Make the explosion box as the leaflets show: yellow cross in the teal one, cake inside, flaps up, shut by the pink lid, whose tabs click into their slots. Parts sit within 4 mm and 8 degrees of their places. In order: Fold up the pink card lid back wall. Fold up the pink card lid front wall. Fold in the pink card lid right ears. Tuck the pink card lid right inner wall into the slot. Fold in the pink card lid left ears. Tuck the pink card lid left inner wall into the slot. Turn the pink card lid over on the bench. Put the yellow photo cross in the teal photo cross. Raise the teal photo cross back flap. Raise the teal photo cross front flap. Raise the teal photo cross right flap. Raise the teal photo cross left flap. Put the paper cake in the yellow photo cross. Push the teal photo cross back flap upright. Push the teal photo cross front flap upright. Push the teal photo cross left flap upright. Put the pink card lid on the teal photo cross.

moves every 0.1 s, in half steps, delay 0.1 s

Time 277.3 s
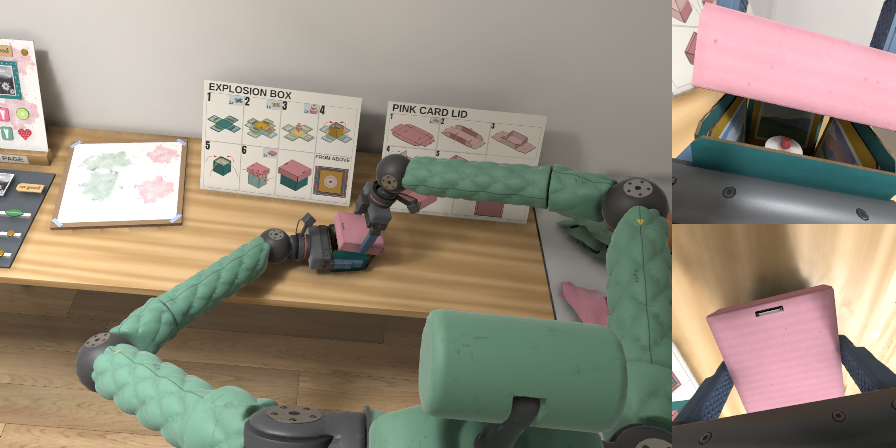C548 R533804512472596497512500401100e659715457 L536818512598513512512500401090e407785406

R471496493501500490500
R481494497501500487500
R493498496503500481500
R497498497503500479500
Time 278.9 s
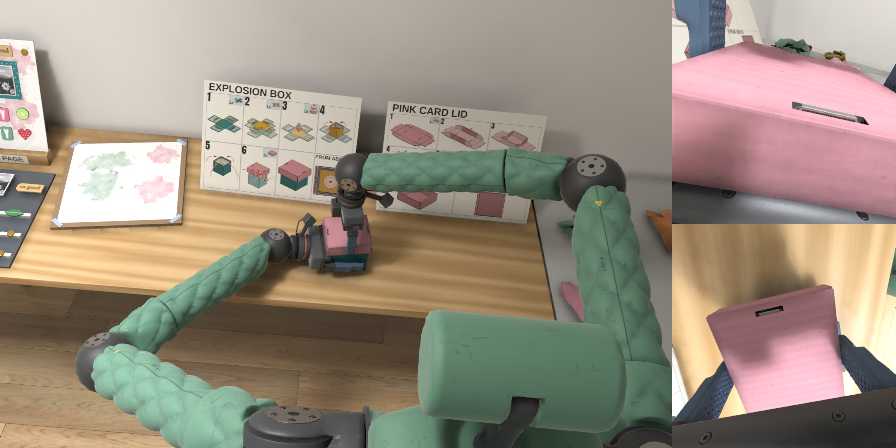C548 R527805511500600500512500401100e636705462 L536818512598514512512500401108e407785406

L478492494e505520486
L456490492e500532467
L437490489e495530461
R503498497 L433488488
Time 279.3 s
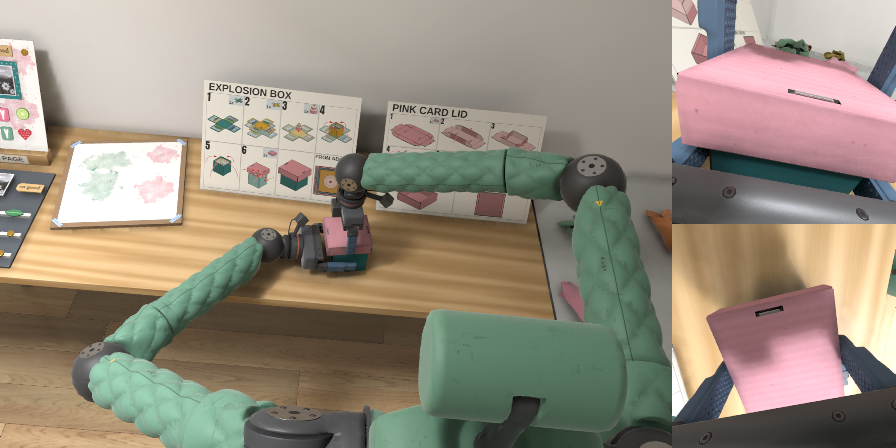C548 R527805511500600500512500401100e636705462 L531817511598514512512500401108e406787402

R504504498 L430486488
R504514498 L432482489499500501500
R504518498 L432476489499500507500
R504518498 L434468489499500513500
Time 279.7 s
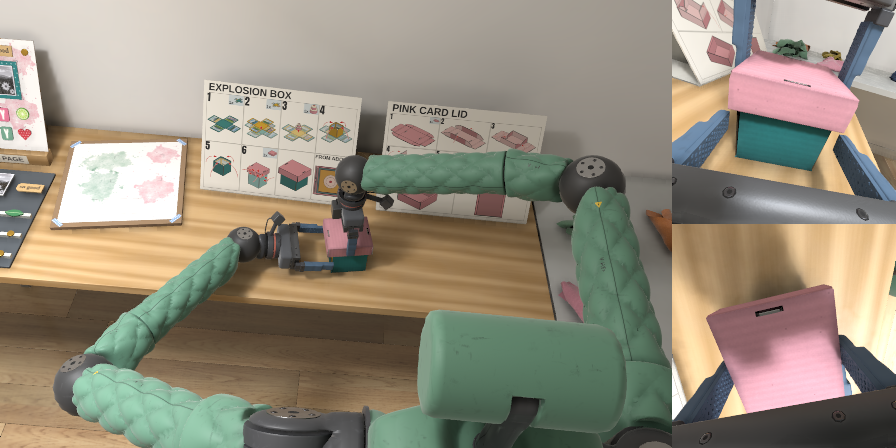C548 R527807511500600500512500401100e636706462 L515814509598515512512500401108e400785394

R504514498 L444464490498500517500
R503512497 L461468492497500516500
R503506497 L479478497
hold
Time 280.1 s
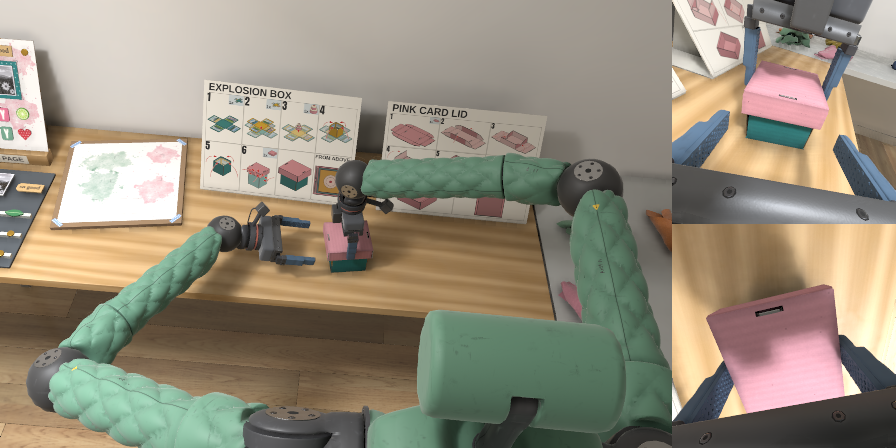C548 R528810511500600500512500401100e636708462 L504808508596525512513500401108e392775391

hold
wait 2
R501500499500500500510
hold
hold
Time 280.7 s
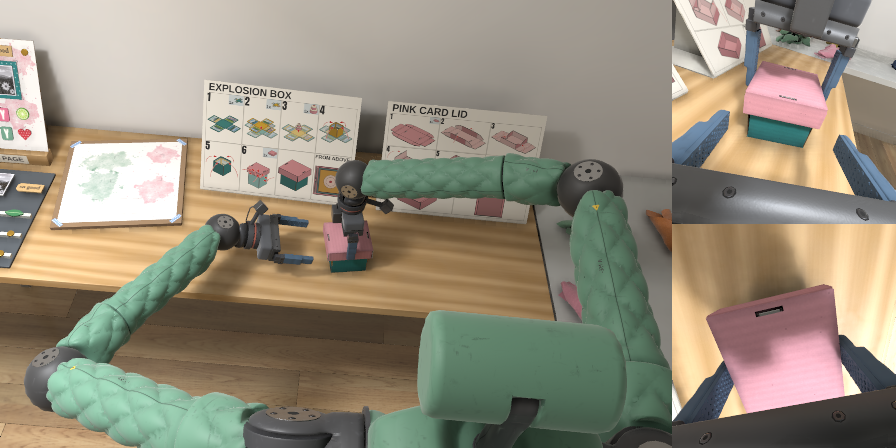C548 R528810511500600500512500401100e636708462 L504808508596525512513500401108e391774391

hold
R503492497
R503474497e489494501
R503456497
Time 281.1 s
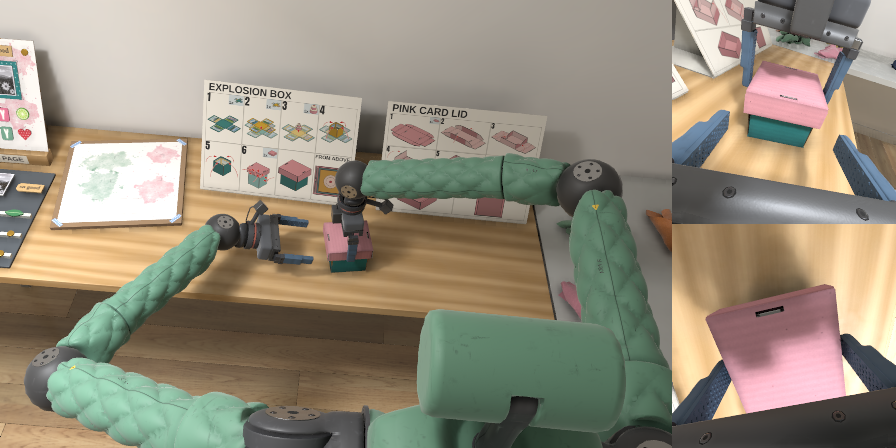C548 R528810511500600500512500401110e636709462 L504808508596525512513500401108e391774391

R507446498
R517446499
R537444504e524480495
R554446506e534478493
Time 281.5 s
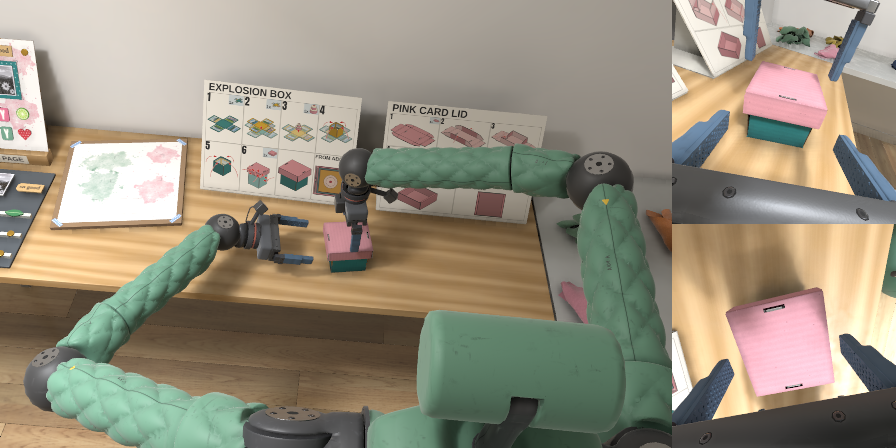C548 R530800511500600500512500401110e638703461 L504808508596525512513500401108e391774391

R557450506e536486493
R547460502e531492493
R527478500e510502498 Le506500511
Re492508503 L500498497
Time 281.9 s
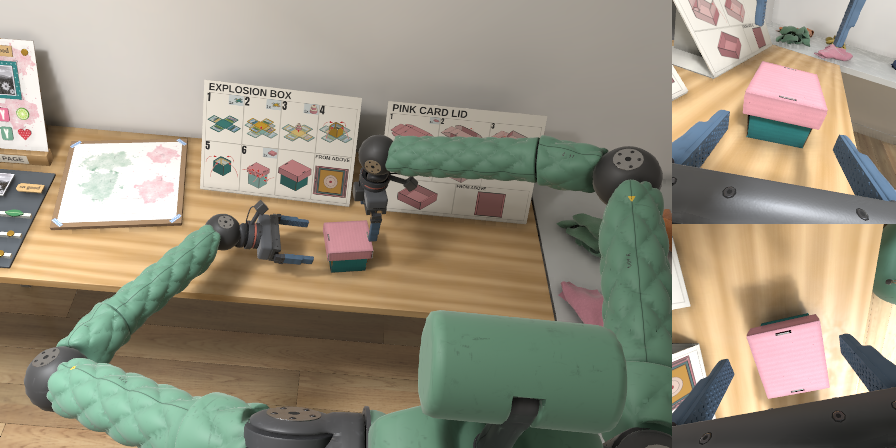C548 R540791512500600500512500401110e648697459 L504808508596525512513500401108e391774391

R501498499
hold
hold
hold
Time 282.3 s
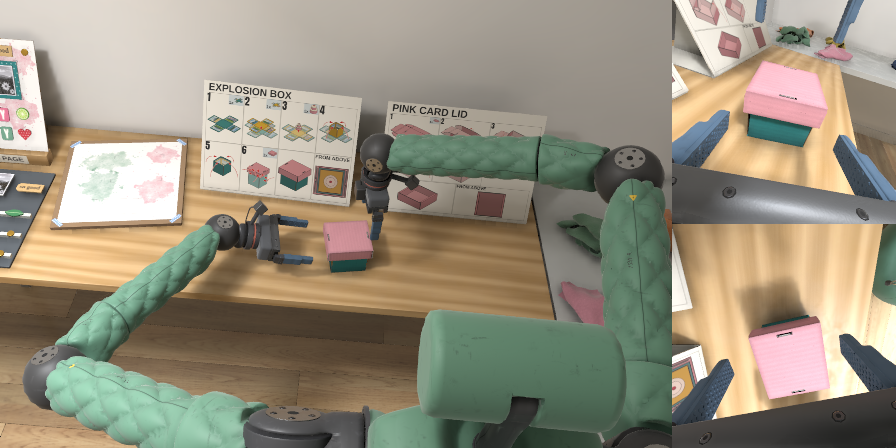C548 R540791513500600500512500401110e649696459 L504808508596525512513500401108e391773391

hold
R503496497
R503496497
hold
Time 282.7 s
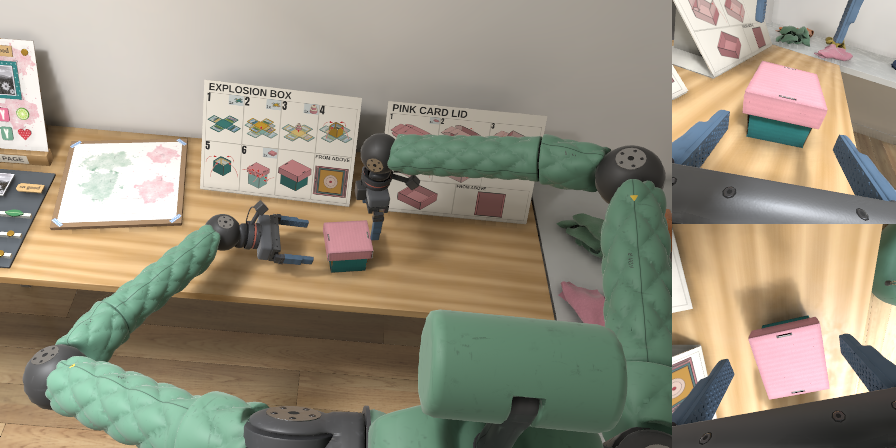C548 R540791512500600500512500401110e649696458 L504808508596525512513500401108e391773391

hold
hold
hold
hold
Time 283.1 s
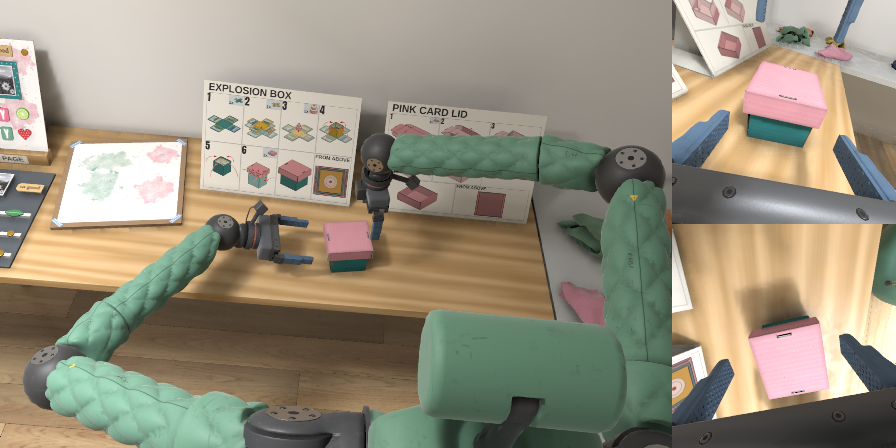C548 R540791512500600500512500401110e649696458 L504808508596525512513500401108e391773391

done
